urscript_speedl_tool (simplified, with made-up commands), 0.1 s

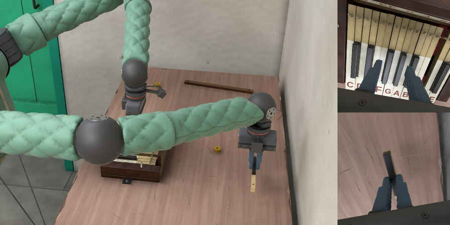R 270 945 1214, 1 100 1, 99 -1 -17, 10. L -101 933 1395, 0 100 0, -14 0 -99, 42. Base. Camera 1024, 0 53 85, 100 -1 0

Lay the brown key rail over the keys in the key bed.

right: speedl(in_tool([0.030, -0.146, -0.073, 0.02, 0.00, -0.61]), a=5)
right: rq_move(255)
left: speedl(in_tool([0.090, -0.181, -0.044, -0.01, 0.00, 0.03]), a=5)
left: rq_move(158)
set_base([0.000, 0.000, 0.00])
